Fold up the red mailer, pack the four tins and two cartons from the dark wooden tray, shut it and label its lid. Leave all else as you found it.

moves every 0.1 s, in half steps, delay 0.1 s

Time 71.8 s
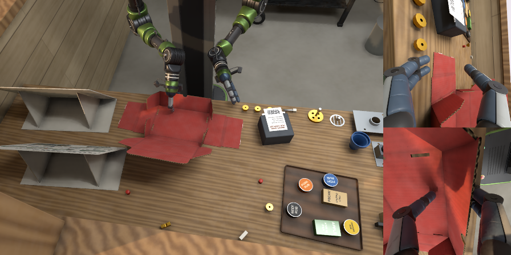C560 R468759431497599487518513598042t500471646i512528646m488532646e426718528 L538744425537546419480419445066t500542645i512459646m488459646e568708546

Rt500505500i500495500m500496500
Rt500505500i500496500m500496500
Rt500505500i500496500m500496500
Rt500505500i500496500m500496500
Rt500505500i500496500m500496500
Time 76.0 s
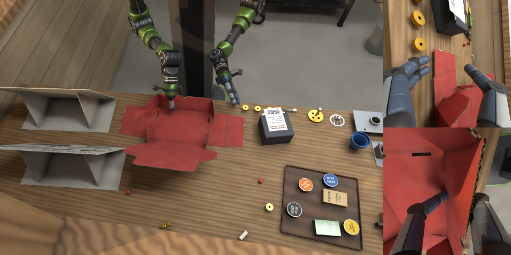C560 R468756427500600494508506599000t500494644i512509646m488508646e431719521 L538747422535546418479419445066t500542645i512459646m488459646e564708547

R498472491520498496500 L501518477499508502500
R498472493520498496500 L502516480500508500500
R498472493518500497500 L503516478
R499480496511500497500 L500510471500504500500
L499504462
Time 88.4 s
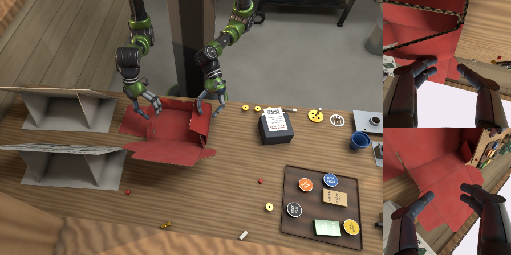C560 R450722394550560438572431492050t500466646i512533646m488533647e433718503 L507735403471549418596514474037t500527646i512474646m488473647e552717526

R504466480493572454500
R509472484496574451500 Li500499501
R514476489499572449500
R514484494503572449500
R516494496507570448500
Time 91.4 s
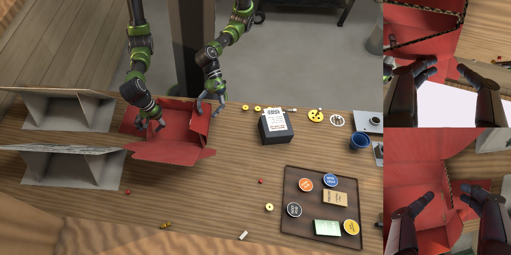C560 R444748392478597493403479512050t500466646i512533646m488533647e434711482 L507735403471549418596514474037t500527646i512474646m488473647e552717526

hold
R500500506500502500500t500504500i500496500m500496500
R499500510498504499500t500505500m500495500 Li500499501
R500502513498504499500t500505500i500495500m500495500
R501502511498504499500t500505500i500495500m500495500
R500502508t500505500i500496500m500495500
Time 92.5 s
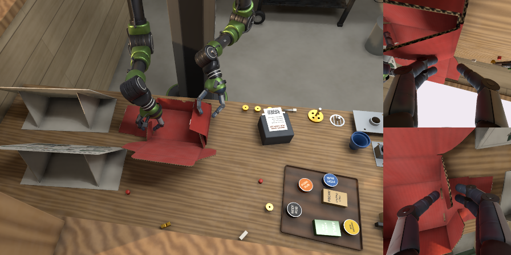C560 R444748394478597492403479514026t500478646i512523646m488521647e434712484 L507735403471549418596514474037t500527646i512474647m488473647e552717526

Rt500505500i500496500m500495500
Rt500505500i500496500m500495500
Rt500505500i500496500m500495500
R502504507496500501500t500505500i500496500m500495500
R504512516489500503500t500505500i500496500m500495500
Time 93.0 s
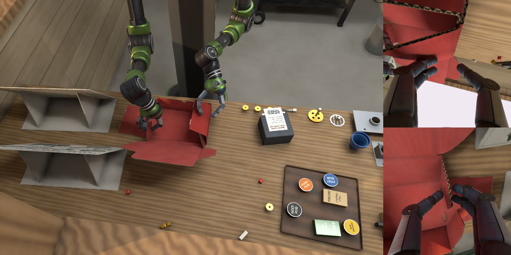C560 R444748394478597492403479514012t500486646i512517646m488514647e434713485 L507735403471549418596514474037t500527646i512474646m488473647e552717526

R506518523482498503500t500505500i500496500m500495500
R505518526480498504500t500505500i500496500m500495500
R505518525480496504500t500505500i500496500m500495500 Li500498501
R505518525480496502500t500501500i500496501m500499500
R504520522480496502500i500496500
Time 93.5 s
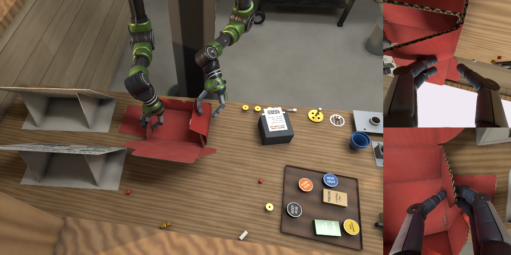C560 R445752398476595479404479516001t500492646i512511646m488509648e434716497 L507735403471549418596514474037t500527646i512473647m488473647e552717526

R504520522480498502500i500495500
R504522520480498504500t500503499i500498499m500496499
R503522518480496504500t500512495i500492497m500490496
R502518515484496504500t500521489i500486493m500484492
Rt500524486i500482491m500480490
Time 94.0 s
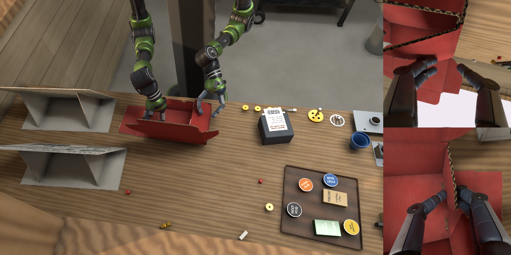C560 R446757402474590464404479516000t500493646i512509647m488508647e433718510 L507736403471549418596514474037t500527646i512473647m488473647e552717526

Ri500481491
Rm500480490
hold
Ri500481491
R501502502502500499500
R501506504505500497500
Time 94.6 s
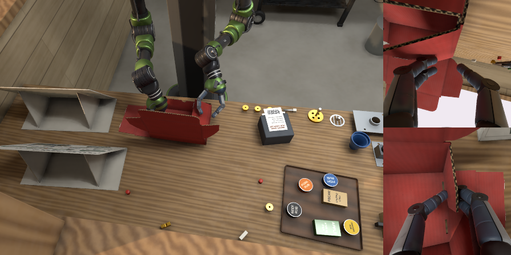C560 R446757402474589462404479516000t500494645i512509646m488508647e433719511 L507736403471549418596514474037t500527646i512473647m488473647e552717526

R501510504509500498500 Li500499500
R500514506511500499500
R501512504511500499500
hold
hold
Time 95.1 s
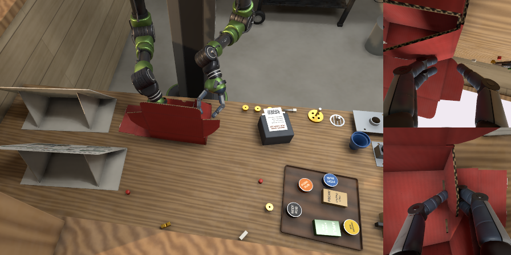C560 R446759403475591467403479515000t500495644i512509646m488508647e433718509 L507736403471549418596514474037t500527646i512473647m488473647e552717526

hold
L506508502508500500500
L510516501516502503500
L513522500520500502500
Rt500521488m500479489 L512522502520500502500
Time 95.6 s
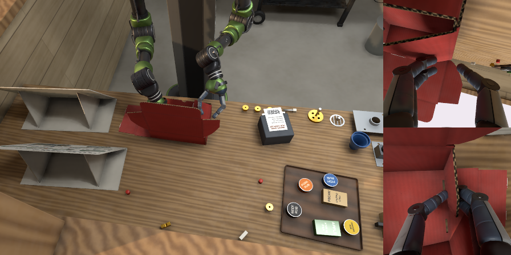C560 R446759403475591467403479515000t500495644i512509646m488508647e433718508 L508738403469554422595517475038t500527646i512472647m488473647e551717525

L510522501521498500500
L506520502519498499500i500502500
L495518503521496498500i500503500
L484514506523496494500i500504500
L475514505524498489500i500504499
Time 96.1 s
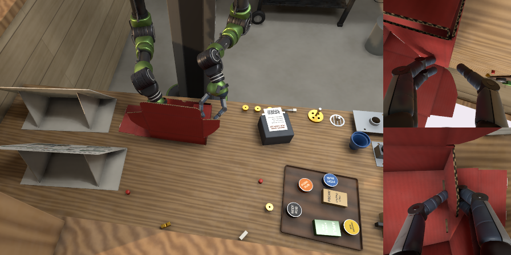C560 R446759403475591467403479515000t500495644i512509646m488508647e433718508 L508741403471566430596521480038t500527646i512472647m488473647e547718520

L475514505522498484500i500504499
L480520504519498479500
L485522502515500477500
L491522502513500477500i500499501
L494522500511500476500
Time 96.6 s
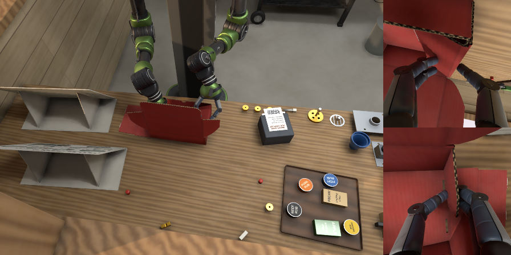C560 R446759403475591467403479515000t500495644i512509646m488508647e433718508 L505745403482578440598510483036t500528646i512475646m488473647e543719511

L496524501512500474500i500499501
L496524499512502474500
Rt500520489 L498526501512500474500
L499528502510500474500
L501530502509498476500
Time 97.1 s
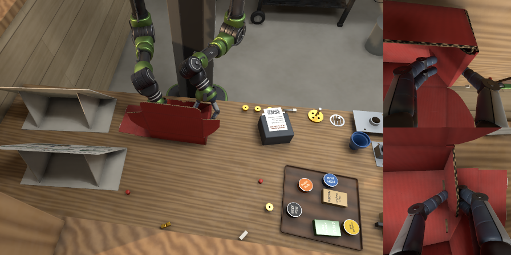C560 R446759403475591467403479515000t500495644i512509646m488508647e433718508 L504751403497585447598493483038t500528646i512473647m488473647e538719505

L501530502509498476500
L501522502t500499500
hold
hold
hold
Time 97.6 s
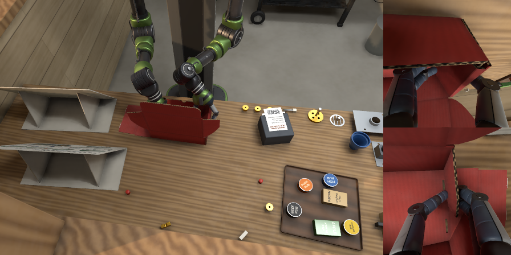C560 R446759403475591467403479515000t500495644i512509646m488508647e433718509 L504755403507587451597483484037t500528646i512473647m488473647e536718502

L506500500t500495500m500505500
L513500498i500501500
L520500498t500494500m500505500
L520498498501500498500t500501500m500505500
L515498500t500499500i500502500m500501500
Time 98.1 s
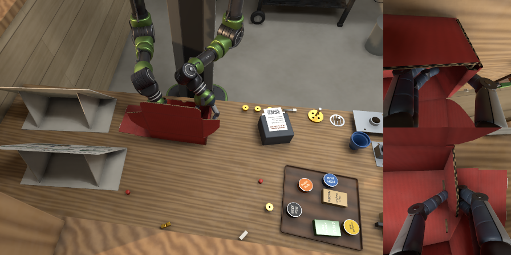C560 R446759403475591467403479515000t500495644i512509646m488508647e433718509 L507755403507587451597483483031t500522646i512471647m488477647e537718502

Lt500494498i500506498m500505498
L504498501m500506498
hold
L502500501
R499506504i500481490m500478488 L502504501i500505499
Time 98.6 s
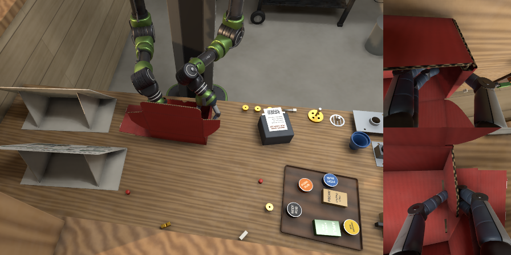C560 R446759403475591467403479515000t500495644i512509646m488508647e433718509 L508755403507587451597482483025t500517644i512473646m488478647e537718503

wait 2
Lt500498499i500505499
Li500506499m500506498
Lt500496499i500507499m500507498
Lt500496499i500508499
Lt500495498m500508498
Lt500494498i500509498
Lt500493498m500509498
Lt500494502i500510500m500509500
Lt500489500m500514496
hold
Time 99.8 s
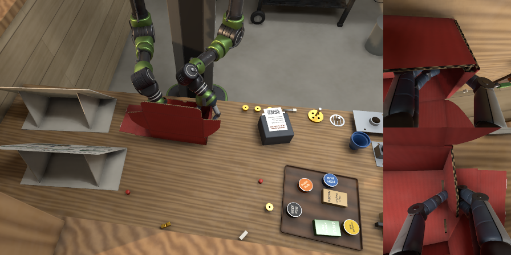C560 R446759403475591467403479515000t500495644i512509646m488508647e433718509 L508755403507587451597483483022t500516645i512474647m488480647e537718503

hold
Rt500519490i500481491
hold
Lm500513496
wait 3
L504504501503506509500
L506504500505512518500
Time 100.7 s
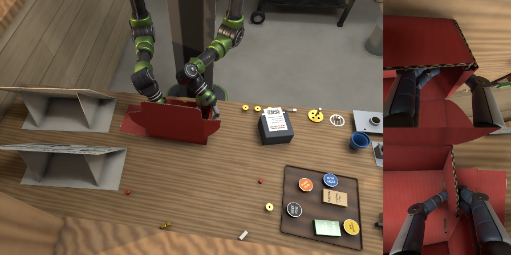C560 R446759403475591467403479515000t500495645i512509646m488508647e433718508 L508755403507587451597483483021t500515647i512474648m488480647e537718503

L508504500507514525500
L506502500506514527500
L506502502508516528500
L506500502508516528500
Rm500477487 L506500502508516528500
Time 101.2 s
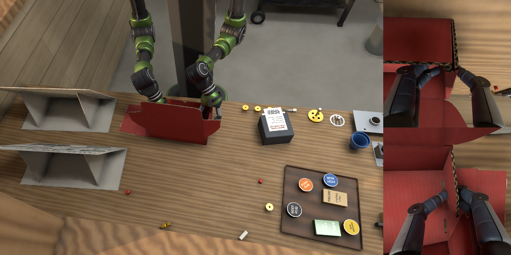C560 R446759403475591467403479515000t500495645i512509646m488508647e433718509 L508755403485589456596503472019t500514646i512475649m488480648e541719507

L506500502506514527500
L503500503505510518500
L501500502
hold
L499500502499502502500
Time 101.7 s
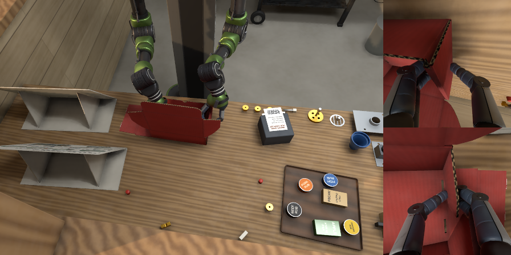C560 R446759403475591467403479515000t500495645i512509646m488508647e433718509 L509755403469587461592517466018t500513646i512475649m488480648e542719509

hold
hold
hold
Lt500490496i500513496m500509497
Lt500482491i500520493m500516494
Lt500475486i500526490m500523491
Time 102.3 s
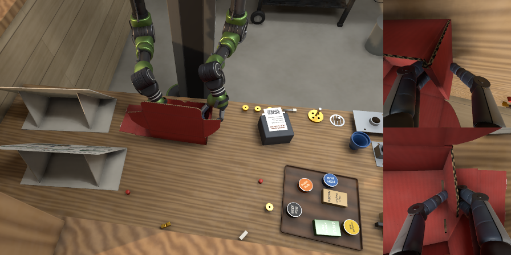C560 R446759403475591467403479515000t500495645i512509646m488508647e433718509 L509755403469587461592518465018t500512646i512475648m488480648e542719509

hold
Li500524491m500522491
Lt500477488i500521492
L499498502501502504500
L500498500502504507500i500515494m500515493
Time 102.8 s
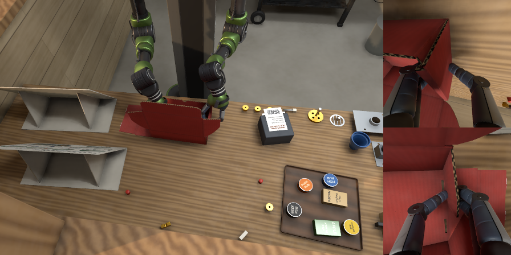C560 R446759403475591467403479515000t500495644i512509646m488508647e433718509 L509755403468587462592519465004t500507643i512486645m488487645e542719510

L500498500503506511500i500512496m500514494
L500498500503506511500t500486493i500508497m500510496
L500498500503506511500i500509497m500512496
L500498500503506511500t500484492i500511496m500514495
Lt500482490i500514494m500516493
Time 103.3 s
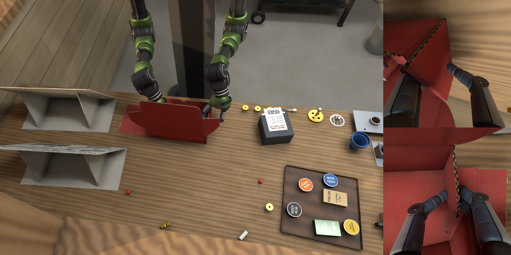C560 R446759403475591467403479515000t500495644i512509646m488508647e433718509 L510755403459585465588527462004t500507643i512484646m488486646e542719510

Lt500484492i500512495m500515494
Lt500483490i500514494m500517492
Lt500483491
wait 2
R499502502t500509496i500490496m500487494 L498498501499498498500
R499500502t500499500i500499500m500499500 L495500503497496495500
Rt500499500i500501500m500502500 L494500505498496493500
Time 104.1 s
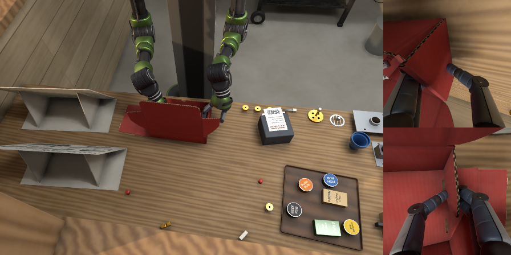C560 R446759403475591467403479515000t500494645i512509646m488508647e433718509 L510755403459584465588527462004t500506643i512484646m488486646e542719510

R501498502t500498500i500502500m500503500 L494502507498494491500
R506482508t500497500i500503500m500504500 L494502507498494491500t500485493i500512495m500515493
R512464516t500491500i500508499m500508499 L496500507498494491500t500490496i500508497m500512495
R516444522t500482500i500517499m500515499 L496500505496494493500
R517434526t500484500i500515500m500514499 L496500505498494493500t500489495
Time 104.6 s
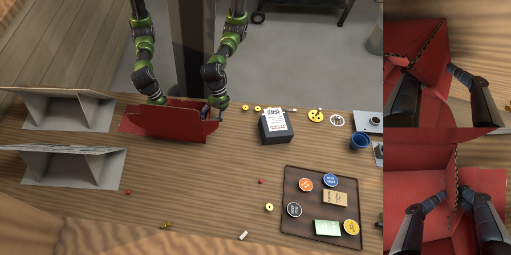C560 R447755405475591468403479515011t500487645i512516646m488515647e433718509 L508756404466586463591521465004t500507643i512484646m488486646e542719510

R519428527i500509501 L498500506
R519428527t500495500i500501500
R518432524i500499500
R515440521
R510460516 L499500502498500499500
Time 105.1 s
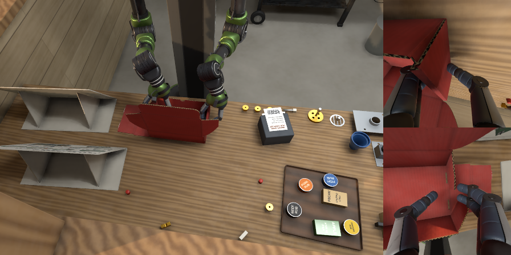C560 R451740410475591468403479515037t500473645i512527646m488527646e434718509 L508756404469587461593518467004t500507643i512484646m488486646e542719510

hold
hold
hold
hold
hold
R494488498493490510500t500504500i500495500m500496500
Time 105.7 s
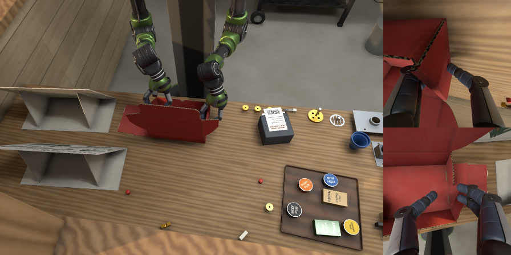C560 R452736411475591468403479515037t500472645i512527646m488527646e434718508 L508756404469587461593518467004t500507643i512484646m488487646e542719510

R489476495487480523500
R486462492478468537500t500504500m500496500 Lt500488494m500513494
R485450487473460546500t500504500i500495500m500496500 Lt500489495m500512495
R490436484471452554500t500504500m500496500
R495426482471448556500t500504500i500496500m500496500
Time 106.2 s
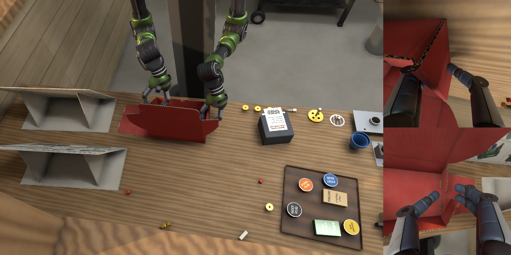C560 R449729409464578449409458500026t500478645i512521646m488522646e434718511 L508756404469587461593518467004t500507643i512484646m488487646e542719510

R506418481472444558500t500504500i500495500m500496500
R513414479474442559500t500504500m500496500
R525412478474440559500t500504500i500495500m500496500 Lt500488494m500513494
R535412479476440560500t500504500i500495500m500496500 Lt500489495m500512495
R545414482478440560500t500504500i500495500m500496500
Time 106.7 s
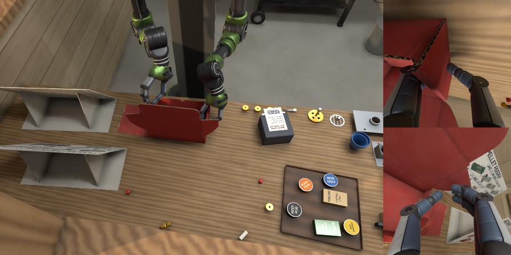C560 R452709403466547418443421479014t500484645i512514646m488516646e435718510 L508756404469587461593518467004t500507643i512484646m488487646e542719510

R553416483480440559500t500504500i500495500m500496500 Lt500487494i500509497m500514494
R563420486482438559500t500504500i500495500m500496500 Lt500489495i500507498m500512495
R569426487484438560500t500504500i500495500m500496500 Lt500488494i500508497m500513494
R576434490486436561500t500504500i500495500m500496500 Lt500489495m500512494
R580440491488436559500t500504500m500496500
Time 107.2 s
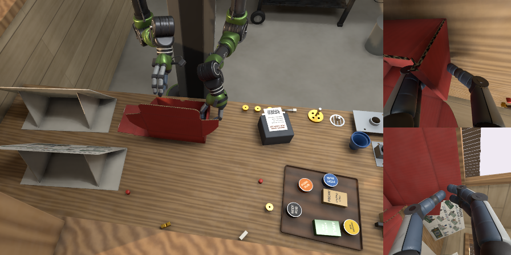C560 R466691399494523403497403477002t500490645i512507647m488510646e439718505 L508756404469587461593518467004t500507643i512484646m488487646e542719510

R584448492488436559500t500504500m500495500 Li500507498
R585456494490438560500t500501500m500498500
R585468496493438558500t500505498i500495498m500496498
R584476498493438556500t500513493i500488494m500490495 Lt500487494i500509497m500514494
R580486497494440555500t500520488i500483491m500485492 Lt500489495i500508497m500513495
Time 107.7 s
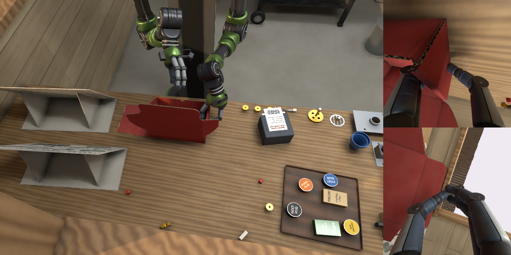C560 R486680397532522408548412496000t500495644i512503646m488505646e446715497 L508756404469587461593518467004t500507643i512484646m488486645e542719510

R574494497494442555500t500520488i500483491m500485492
R568504497496446553500t500518489
R559512497498448549500
R552520495498450548500t500516490
R546528493499452546500
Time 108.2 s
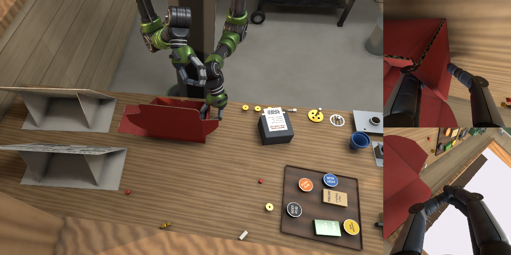C560 R503681396557538427575439526000t500499642i512501645m488502644e452712490 L508756404469587461593518467004t500507643i512484646m488486645e542719510

R540536491501454544500
R535546490502456542500
R527558487502456540500
R519570487505458539500
R508584486507460538500
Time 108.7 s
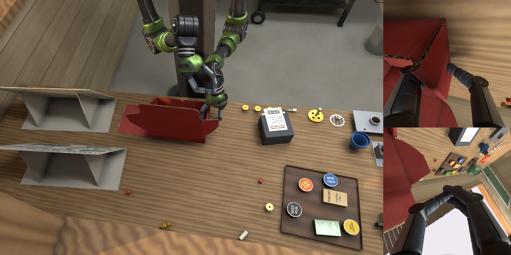C560 R511692394563559449577465554000t500499642i512501645m488502644e454710485 L508756404469587461593518467004t500507643i512484646m488486645e542719510

R502596488508462536500
R494606492510466530500
R487608496511472524500 Lt500488495m500514494
R482602499511480520500 Lt500490495m500513494
R480592502510484516500
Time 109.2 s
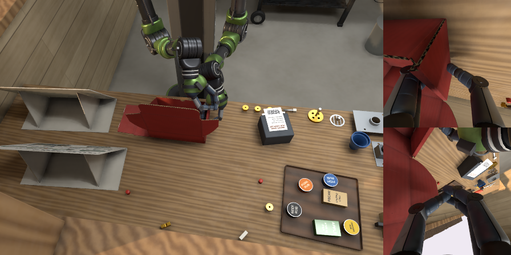C560 R511715392557577471567478571000t500499642i512501645m488502644e452711486 L508756404469587461593518467004t500507643i512484646m488486645e542719510

R481578507509488511500
R483566509508492509500
R483556507507494506500
R485550508505494506500 Li500507498
R489534507
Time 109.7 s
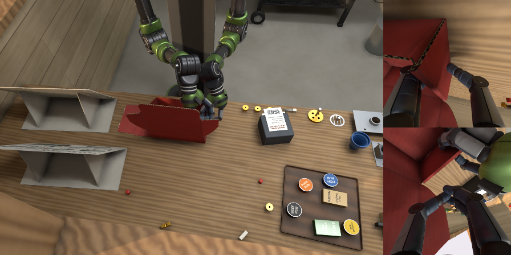C560 R507732393552583481562478575000t500499642i512501645m488502644e449712488 L508756404469587461593518467004t500507643i512484646m488486645e542719510

hold
R499502502502500501500
hold
hold
R501512498
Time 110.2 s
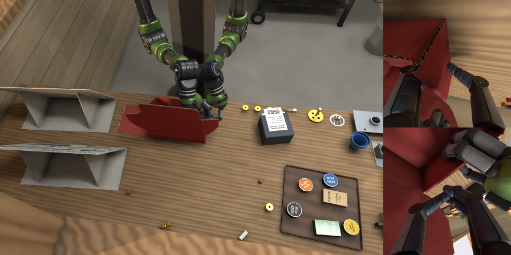C560 R506735393551584483562478575000t500499642i512501645m488502644e449712488 L508756404469587461593518467004t500507643i512484646m488486645e542719510

R501526496498502499500
R499534498
R500532500
R499528502
R499532502
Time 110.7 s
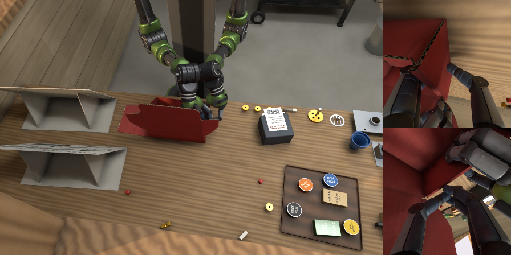C560 R506740392552583481562478575000t500499642i512501644m488502644e448713489 L508756404469587461593518467004t500507643i512484646m488486645e542719510

R499534502 Lt500487494i500509497m500515493
Lt500485493i500511496m500517492
Lt500483491i500513495m500518491
hold
Rt500515491 Lt500483491m500519491
